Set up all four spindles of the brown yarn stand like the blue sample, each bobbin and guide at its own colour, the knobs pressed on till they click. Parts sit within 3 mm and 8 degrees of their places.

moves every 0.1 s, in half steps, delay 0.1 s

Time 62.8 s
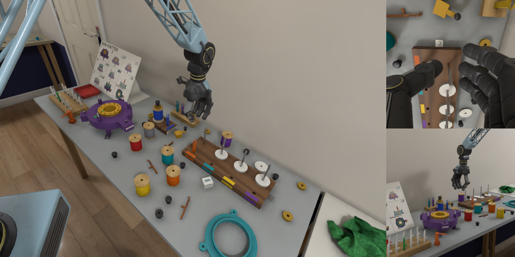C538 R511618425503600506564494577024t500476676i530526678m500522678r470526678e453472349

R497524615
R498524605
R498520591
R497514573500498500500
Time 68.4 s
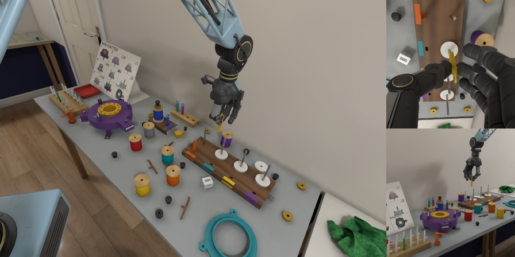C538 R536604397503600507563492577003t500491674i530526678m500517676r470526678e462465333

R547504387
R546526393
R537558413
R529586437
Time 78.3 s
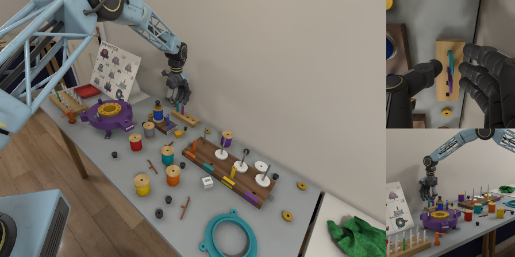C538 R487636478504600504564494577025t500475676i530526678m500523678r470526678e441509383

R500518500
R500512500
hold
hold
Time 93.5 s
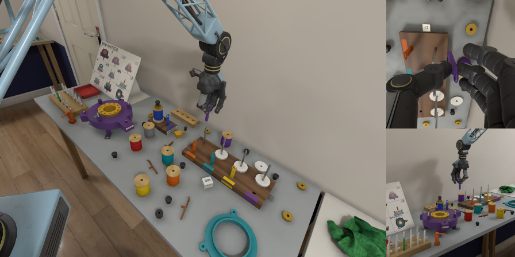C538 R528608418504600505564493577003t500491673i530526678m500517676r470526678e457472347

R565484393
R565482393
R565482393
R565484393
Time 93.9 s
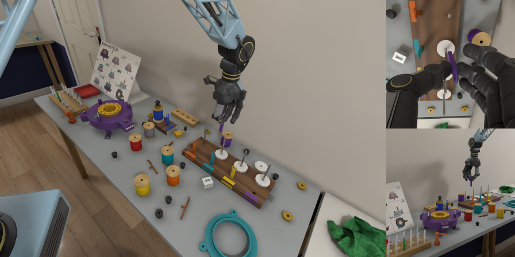C538 R541605397504600506563493577003t500491673i530526678m500517676r470526678e463467336

R565484393
R566484395
R567488392
R567494392
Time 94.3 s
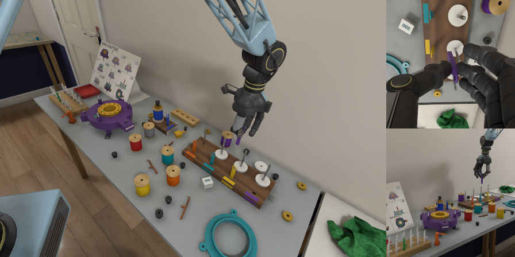C538 R553602378504600506563493577003t500491673i530526678m500517676r470526678e467465328

R564508396
R561530402
R550564419
R537588439
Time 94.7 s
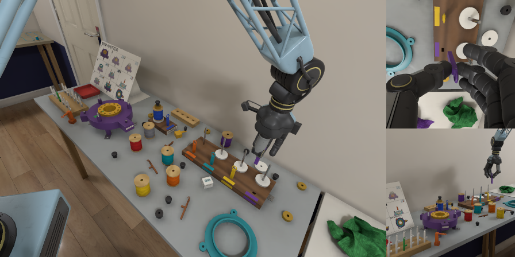C538 R566605357504600506563493577003t500491673i530526678m500517676r470526678e475465320

R521598466500500500500
R509592485
R501578497
R498560501
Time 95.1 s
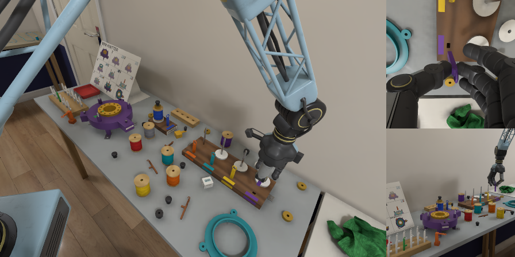C538 R570624350503600506563494577003t500491673i530526678m500517676r470526678e486473320

R498540501
R499524498
R500510500
hold
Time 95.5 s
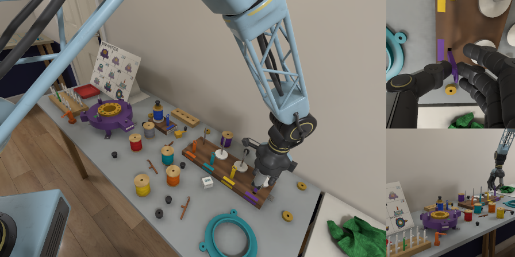C538 R569632350503600506563493577003t500491673i530526678m500517676r470526678e491478322

hold
hold
R497502499502500499500
R494506499504502495500
R494508499504502495500
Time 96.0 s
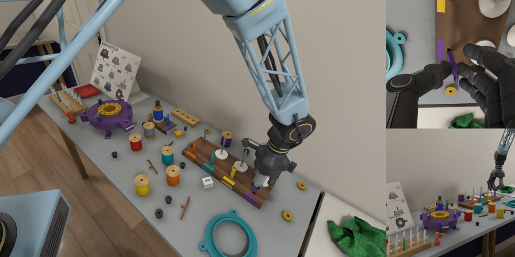C538 R569633350504600507563492577003t500491673i530526678m500517676r470526678e491478322

R497508499
R500510500
R500512500
R500510500
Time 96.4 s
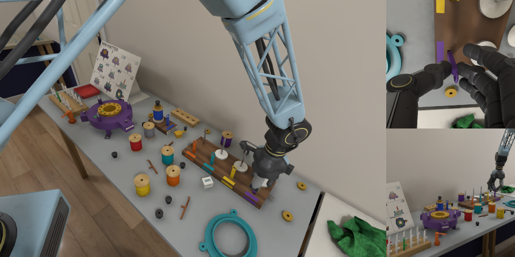C538 R569635350506600508564490577003t500491673i530526678m500517676r470526678e491478321

R500510500
R500512500
R499512498
R499512498
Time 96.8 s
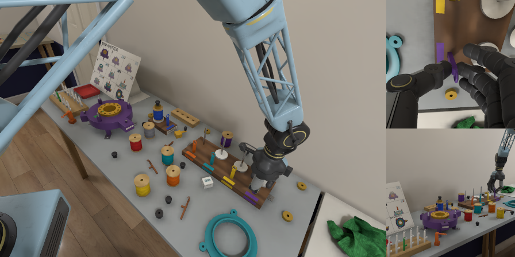C538 R569637350506600508564490577003t500491673i530526678m500517676r470526678e492479321

R500510500
R500510500
R500510500
R499508498
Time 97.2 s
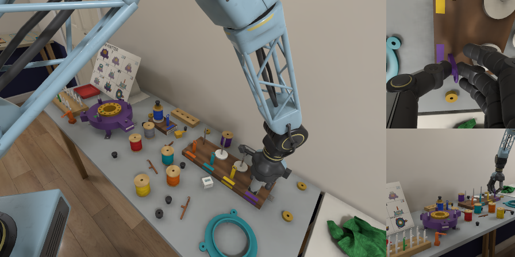C538 R569640350506600508564490577003t500491673i530526678m500517676r470526678e494481322

hold
R498500501
hold
hold
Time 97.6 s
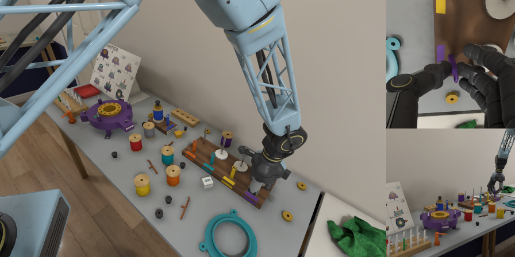C538 R569640350506600508564490577003t500491673i530526678m500517676r470526678e494481322

Rt500494498m500505499
hold
Rt500494498
Rt500491500m500506501
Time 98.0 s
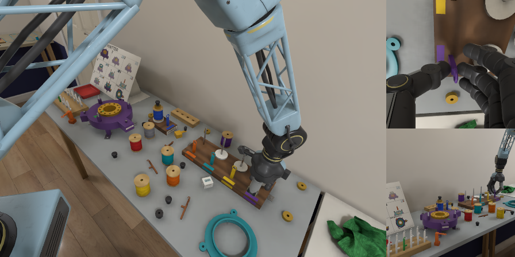C538 R569640350506600508564490577011t500486671i530526678m500521675r470526678e494481322

Rt500490503m500503502
Rt500491504m500501502
hold
Rm500499501
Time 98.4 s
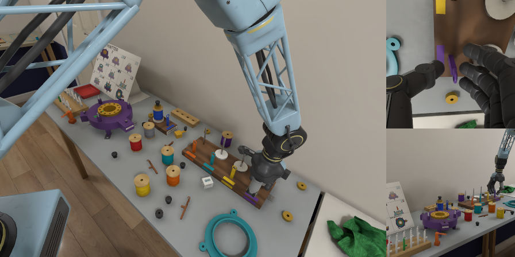C538 R569640350506600508564490577023t500477675i530526678m500523677r470526678e494481322

hold
Rt500499501
hold
hold
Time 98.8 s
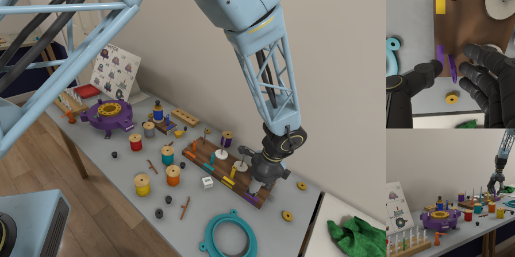C538 R569640350506600508564490577025t500475676i530526678m500523678r470526678e494481322

R500488500
R500474500
R499450498
R499430498
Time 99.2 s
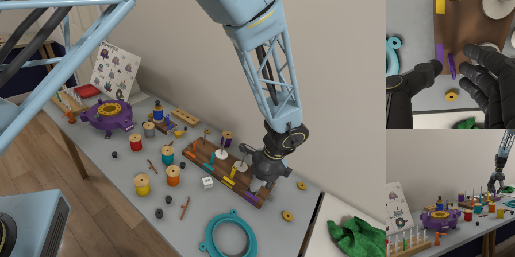C538 R569635350506600508564490577025t500475676i530526678m500523678r470526678e492478321

R499418498
R498420501
R498432501
R500446500
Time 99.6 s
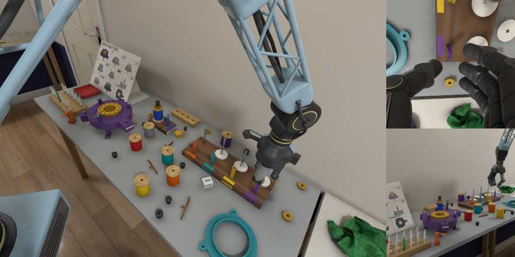C538 R569621350506599508564490577025t500475676i530526678m500523678r470526678e485472319

R500464500
R500476500
hold
hold
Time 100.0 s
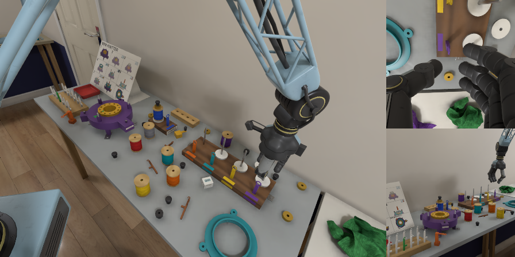C538 R569614350506600508564490577025t500475676i530526678m500523678r470526678e481468317

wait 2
Ri500501500r500501500
Rt500491504i500514503m500509503r500514503
Rt500468507i500541504m500531506r500541504
Rt500446504i500574493m500553503r500574493
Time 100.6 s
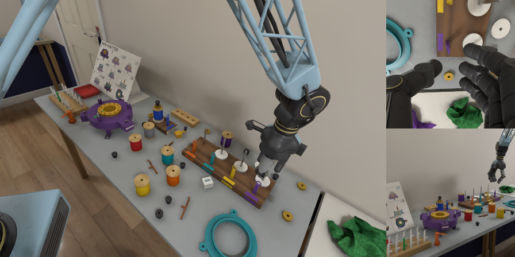C538 R569614350506600508564490577027t500474677i530529679m500524679r470529679e481468317

Rt500445498i500579479m500557497r500580479
Rt500456493i500559475m500540494r500559475
Rr500529482
Ri500512491r500512490
